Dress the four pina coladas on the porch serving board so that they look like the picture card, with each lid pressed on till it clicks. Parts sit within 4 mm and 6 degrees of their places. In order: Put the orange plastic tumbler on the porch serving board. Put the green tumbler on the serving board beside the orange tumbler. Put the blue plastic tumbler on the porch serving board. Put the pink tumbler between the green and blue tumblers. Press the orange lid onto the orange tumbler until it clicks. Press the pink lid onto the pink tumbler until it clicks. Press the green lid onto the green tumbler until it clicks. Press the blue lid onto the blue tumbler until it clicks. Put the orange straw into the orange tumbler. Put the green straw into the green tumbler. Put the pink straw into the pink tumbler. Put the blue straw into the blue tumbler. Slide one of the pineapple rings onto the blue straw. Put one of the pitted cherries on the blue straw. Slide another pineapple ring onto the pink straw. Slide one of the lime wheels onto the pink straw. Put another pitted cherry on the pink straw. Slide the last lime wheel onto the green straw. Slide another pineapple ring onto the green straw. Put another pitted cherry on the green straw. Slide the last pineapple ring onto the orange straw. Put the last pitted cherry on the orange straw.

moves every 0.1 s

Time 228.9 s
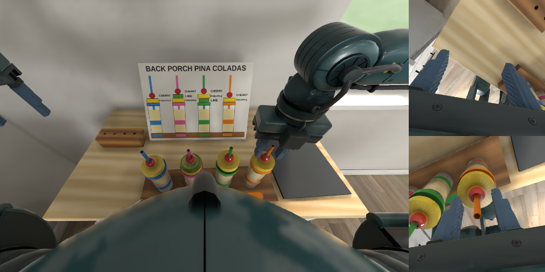C549 R540569295500600500600500491039e615515287 L400552308500600500591500542072e369527246 E500550

R509460501500503500500
R521460504499505500500
R533466506499506500534e521498471
R544476508500507500500e525506465
R550486510500508500500
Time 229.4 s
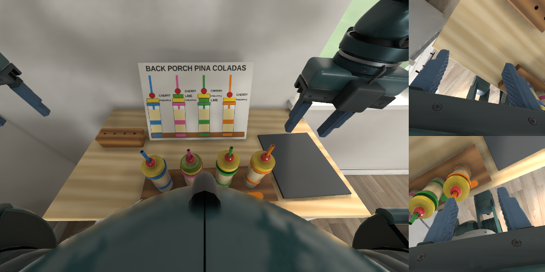C549 R556551298499600500598501480058e624513274 L400552308500600500591500542072e369527246 E500550

R553493511500508499500
R553499511500507499500
R553502511500507499500
R554504510500507499500
R554505511500507499500
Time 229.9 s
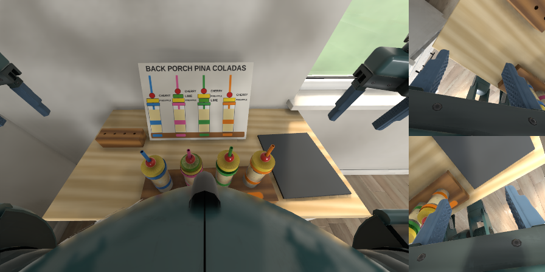C549 R584551304499600500594501467073e634524257 L400552308500600500591500542072e369527246 E500550

R552505511500507499500
R547504510500507499500
R538504507500505499500
R526503506500503499500
R514502504500502499500
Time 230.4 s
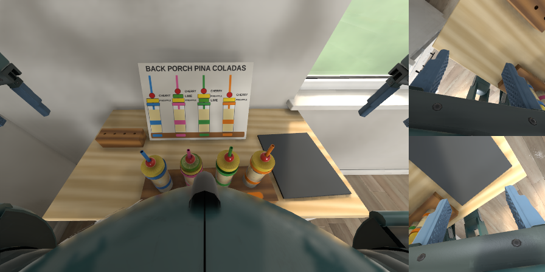C549 R604552309500600500591500459073e636530248 L400552308500600500591500542072e369527246 E500550

hold
R501500500
hold
hold
L506500500500500500462
L515500501500501500500
